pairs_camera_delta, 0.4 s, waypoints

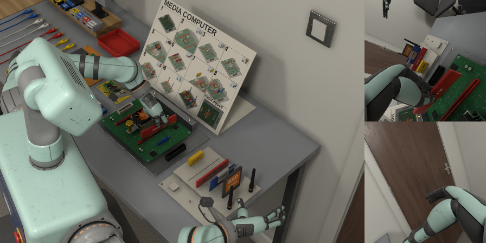R 183 197 1270, 34 -39 86, 94 16 -30, 81, tips 13 -10 103, 18 89 104, 3 90 105. L -74 6 1693, 20 57 79, -68 -51 53, 3, tips 12 -30 105, 18 -43 106, 3 -46 105. Base. Camera 1306, 1 -69 -72

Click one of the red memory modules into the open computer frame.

R: position x=+0 y=+0 z=+0 rotation rx=+0.0 ry=+0.0 rz=+0.0 | L: position x=-17 y=+2 z=+23 rotation rx=+0.0 ry=-0.2 rz=+0.2 grip=-3 thumb thumb_x=+3 thumb_y=-14 thumb_z=-5 index index_x=+0 index_y=+5 index_z=-3 middle middle_x=+1 middle_y=+3 middle_z=-2 | base forward=+0 left=+0 turn_left=+0.0
